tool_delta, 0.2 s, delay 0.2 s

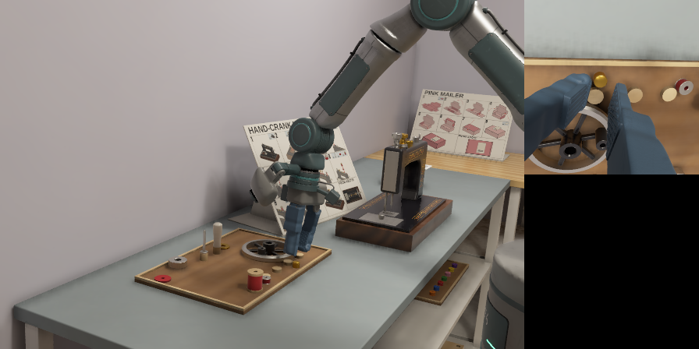R 89 470 1310, -11 99 -13, -68 -17 -71, 23. Base. Camera 521, 1 23 97, 100 -5 0

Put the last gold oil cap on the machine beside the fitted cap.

R499498511500500500500 B500500500
